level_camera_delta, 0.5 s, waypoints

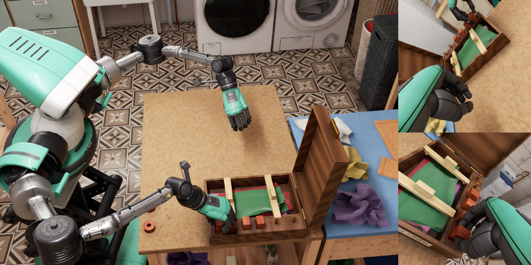R 16 1083 726, 2 100 -1, 100 -2 6, 20, tips 15 30 125, 21 65 126, 4 65 125, -13 59 121, -28 62 109. L 92 1029 1085, 25 97 -3, -11 6 99, 4, tips 15 -38 125, 21 -56 125, 4 -56 125, -12 -57 121, -27 -59 109. Base. Camera 1171, -3 70 72, 100 4 0

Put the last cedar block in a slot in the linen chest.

R500500500500500500507t500496500i500504500m500503500r500505500l500505500 L500500500499500500501t500500500i500500500m500499500r500500500l500500500 B500501500
